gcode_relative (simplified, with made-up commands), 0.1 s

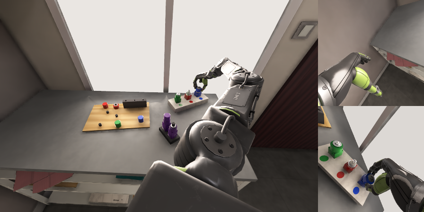R 156 -842 96, 3 -1 -100, 92 -40 3, 29, tips 14 24 124, 23 69 125, 6 69 126, -10 43 56, -22 42 51. L 580 111 232, 0 0 -100, -100 0 0, 96, tips 15 12 123, 21 -106 124, 4 -106 125, -13 -107 122, -28 -104 102. Base. Head -63 41. Camera 60 -78 575, 35 -67 -66, -89 -46 0

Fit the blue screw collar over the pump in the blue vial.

T1 G91 G1 X0.0 Y0.0 Z0.0 A0.0 B0.0 C0.0 S14.3
